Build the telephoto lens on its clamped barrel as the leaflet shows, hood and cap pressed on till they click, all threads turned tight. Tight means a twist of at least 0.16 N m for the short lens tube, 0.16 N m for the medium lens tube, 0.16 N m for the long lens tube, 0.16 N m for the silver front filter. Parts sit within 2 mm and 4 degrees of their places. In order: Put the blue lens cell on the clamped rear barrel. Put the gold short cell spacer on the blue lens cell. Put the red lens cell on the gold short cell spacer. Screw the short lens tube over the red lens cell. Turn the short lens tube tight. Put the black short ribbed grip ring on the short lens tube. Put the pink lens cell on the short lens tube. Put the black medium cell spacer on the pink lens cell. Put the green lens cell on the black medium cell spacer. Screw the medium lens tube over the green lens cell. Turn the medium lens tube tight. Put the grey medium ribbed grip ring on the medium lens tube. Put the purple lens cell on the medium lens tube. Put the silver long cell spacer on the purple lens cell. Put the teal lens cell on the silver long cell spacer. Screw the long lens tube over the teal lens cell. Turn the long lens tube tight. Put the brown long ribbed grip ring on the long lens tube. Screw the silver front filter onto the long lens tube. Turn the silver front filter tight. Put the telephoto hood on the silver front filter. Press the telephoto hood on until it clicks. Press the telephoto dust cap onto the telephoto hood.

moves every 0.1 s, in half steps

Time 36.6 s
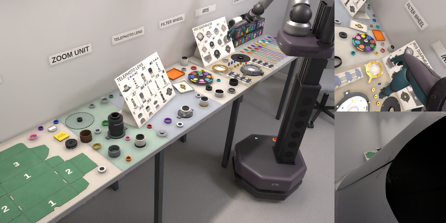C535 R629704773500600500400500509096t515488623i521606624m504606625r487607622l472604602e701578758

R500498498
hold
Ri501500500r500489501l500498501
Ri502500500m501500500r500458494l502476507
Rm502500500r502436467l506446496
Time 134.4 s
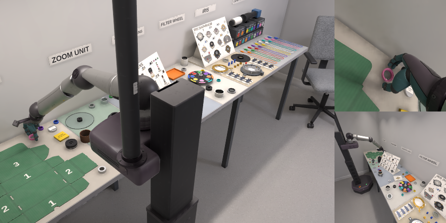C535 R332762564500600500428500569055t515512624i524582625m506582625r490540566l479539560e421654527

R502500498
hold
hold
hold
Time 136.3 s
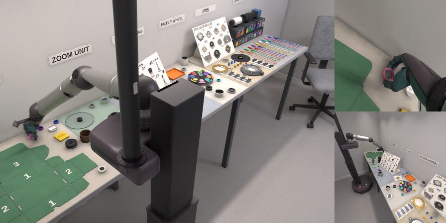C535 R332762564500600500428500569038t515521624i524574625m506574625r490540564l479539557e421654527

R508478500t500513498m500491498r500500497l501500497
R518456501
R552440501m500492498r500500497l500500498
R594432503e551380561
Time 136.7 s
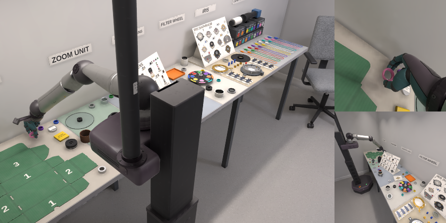C535 R335757564500600501428500569037t515520624i523572625m506573625r491540561l479539554e422647530

R632432503498504500500t501514497i500494499m500493498r500500497l500500498
R652434504498506500500
R658436502498510500500r500501498l500501498
R658438500498512500500e621414559
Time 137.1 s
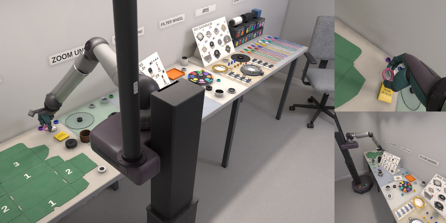C535 R356746565500600500430499571037t515521624i524572625m506573625r491540558l479539552e436627542

R658438500500512500500e629424551
R658438502500514500500r499501499l500501499e630428539
R658436502500514500500e629426527
R656436502498514498500e627426515
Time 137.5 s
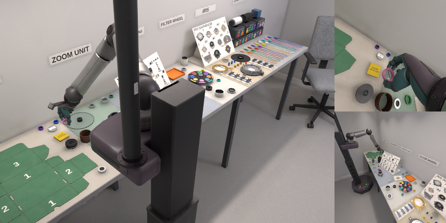C535 R382736566499600501436499576037t515521624i524572625m506573625r490541557l478541551e457615549

R656436502498512498500r500502499l500501500e628428505
R656438502498512500500e629428493
R656438504500512500500e627428483
R656440502500514500500e626430471
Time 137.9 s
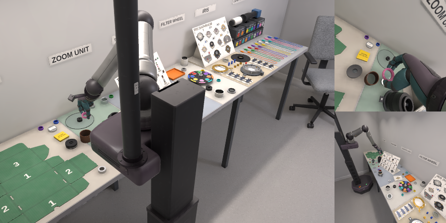C535 R407726567499600500441500581037t515521624i524572625m506573625r490543556l478542551e479604549

R656446502500514498500e626436463
R658458502500514498500
R662472503500514500500
R662490503498514500500
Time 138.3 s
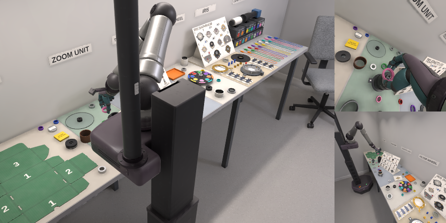C535 R433718568500600501448499585037t515521624i524572625m506573625r490543556l478542551e500594543

R656510502498514500500
R642528502500512500500e620524460
R610536500500510500500e598538473
R576536500e569540484
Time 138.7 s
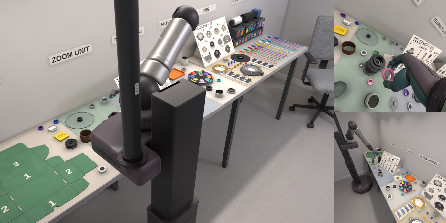C535 R457721568500600500454500589037t515521624i524572625m506573625r490543556l478542551e520596536

R542528498e540530492
R520518499e520520497
Re508510498
hold
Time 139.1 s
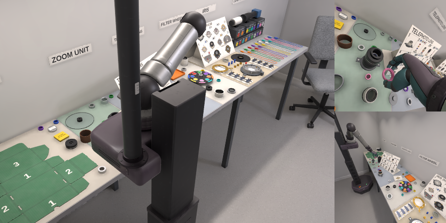C535 R462725568500600500455500589037t515521624i524572625m506573625r490543556l478542551e525600535

hold
R500498498
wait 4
R498500496
hold
hold
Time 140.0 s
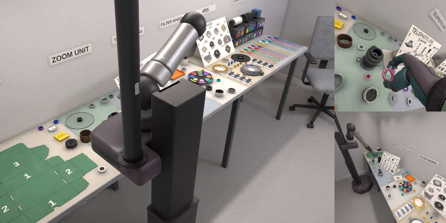C535 R462725568500600500455500589037t515521624i524572625m506573625r490543556l478542551e525601535

R498500498
hold
Rt502514497i499494499
R500498498
B500497500
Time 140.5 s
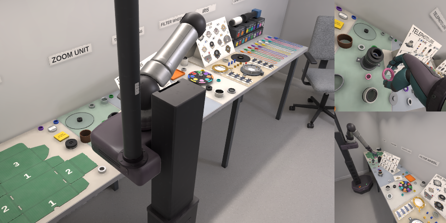C535 R462726568500600500455500589037t516521624i524573625m506573625r490543556l478542551e525601535

B499491500
B497481500
B496470500
B495460499
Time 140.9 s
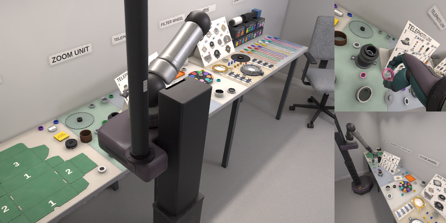C535 R469725574500600500455500589037t516521624i524573625m506573625r490543556l478542551e531601540

B494452499
B493445499
B492440500
B491436499
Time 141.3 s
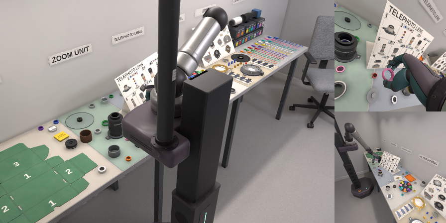C535 R488726590500600500455500589037t516521624i524573625m506573625r490543556l478542551e549601554

B491434499
B491434499
B492435500
B492437499
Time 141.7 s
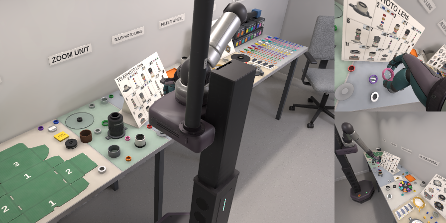C535 R511726608500600500456500590037t516521624i524573625m506573625r490543556l478542551e572601572

B492441499
B493447499
Rt500514497 B494455500
B495463500
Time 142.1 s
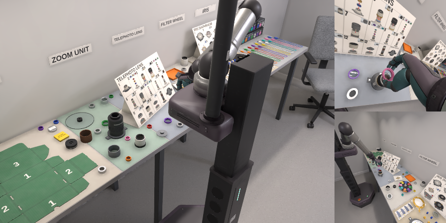C535 R529726622500600500456500590037t516521624i524573625m506573625r490543556l478542551e590601587

B497472500
B498482500
hold
hold
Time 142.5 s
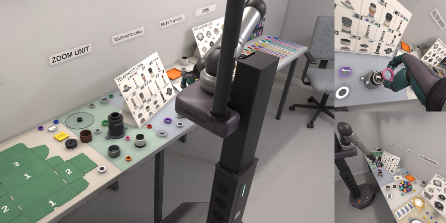C535 R534726626500600500456500590037t516521624i524573625m506573625r490543556l478542551e597601592

hold
hold
hold
hold
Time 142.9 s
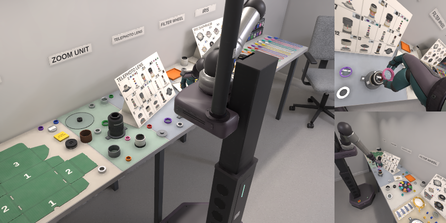C535 R534726625500600500456500590037t516521624i524573625m506573625r490543556l478542551e596601592

hold
hold
R500520500
R502540500
R502556502
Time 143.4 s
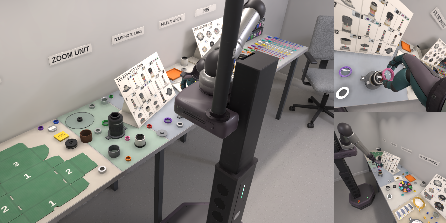C535 R534728626500600500456500590037t516521624i524573625m506573625r490543556l478542551e597603593

R502556502
R500542500
R500524500
R500510498
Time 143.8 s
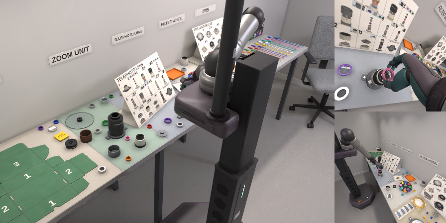C535 R534736626500600500456500590037t516521624i524573625m506573625r490543556l478542551e598611596

hold
hold
hold
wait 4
Rt499514497
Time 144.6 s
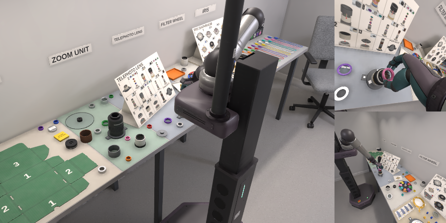C535 R534736626500600500456500590037t516521624i524573625m506573625r490543556l478542551e598612596

R500500498
R500510498
R498522498500500502500
R498528498
